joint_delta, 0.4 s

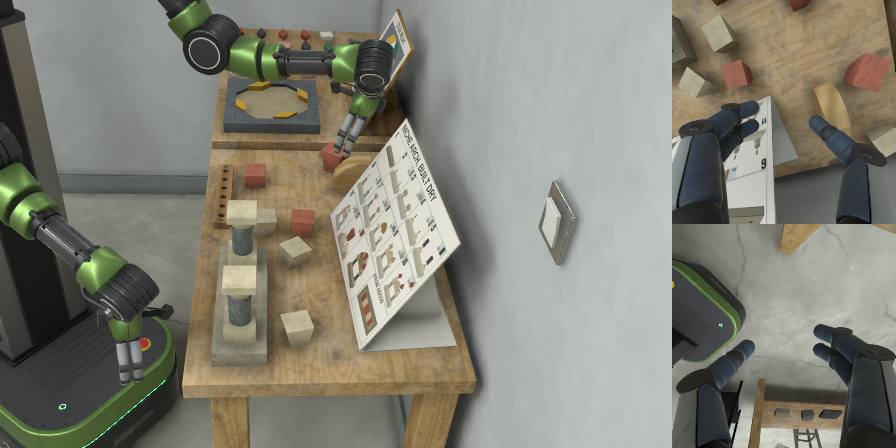R joints -4 23 49 18 -104 37, 517 -174 735, 0 -10 -99, 84 -54 6, 65, tips 0 -42 145, 12 40 146, -12 40 146. L joints 21 34 65 -36 -104 -109, 569 459 939, -20 -17 -97, -25 96 -12, 55, tips 0 37 145, 12 -35 147, -12 -35 147. Torso joints 693. Base. Camera 1279 -694 1772, -42 66 -62, 82 57 7

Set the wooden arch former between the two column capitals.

R500501498500500500501t500500500i500500500m500500500 L570515381463578780500t500500500i500500500m500500500 B500500500
